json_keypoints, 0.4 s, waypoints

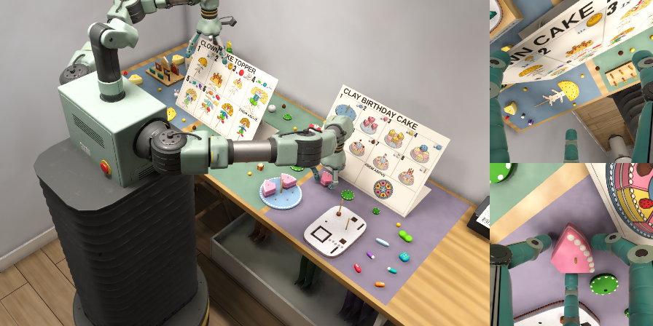R 592 -394 805, 0 0 -100, 44 -90 0, 54, tips 0 -35 146, 30 18 147, -30 18 146. L 577 206 1061, 0 0 -100, 0 -100 0, 142, tips 0 82 147, 71 -41 147, -71 -41 147. Base. Camera -529 -994 2018, 54 49 -68, 69 -72 4
{"right": {"points": [592.0, -393.5, 924.7, 575.5, -361.0, 804.6, 608.2, -427.2, 804.8], "thumb": [0.0, -34.9, 146.5], "index": [30.3, 17.6, 146.8], "middle": [-30.3, 17.7, 146.4]}, "left": {"points": [577.2, 205.4, 1181.0, 577.1, 124.5, 1060.9, 577.0, 286.6, 1061.1], "thumb": [0.0, 82.0, 146.6], "index": [71.1, -41.1, 146.5], "middle": [-71.1, -41.1, 146.5]}, "base": [0.0, 0.0, 0.000]}

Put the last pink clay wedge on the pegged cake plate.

{"right": {"points": [592.2, -393.6, 920.8, 575.6, -360.8, 800.7, 608.7, -427.2, 800.9], "thumb": [0.0, -34.1, 146.4], "index": [30.3, 17.7, 146.7], "middle": [-29.6, 17.3, 146.3]}, "left": {"points": [577.0, 206.5, 1180.9, 577.1, 125.5, 1060.9, 577.0, 287.6, 1061.0]}, "base": [-0.1, 0.0, 0.000]}
